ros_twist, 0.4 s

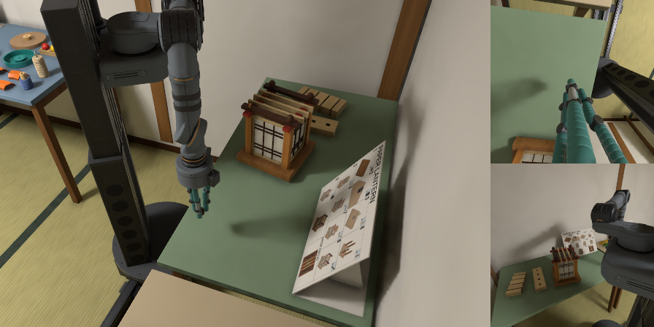R 169 -381 100, 0 -2 -100, -97 -25 0, 21. Base. Camera 115 -1142 999, 18 70 -69, 97 -24 0

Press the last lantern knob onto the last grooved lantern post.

twist: {linear: {x: 0.172, y: 0.166, z: 0.151}, angular: {x: 0.00, y: 0.00, z: 0.00}}
gripper: {position: 0.000}
cmd_vel: {linear: {x: 0.000, y: 0.000}, angular: {z: 0.000}}
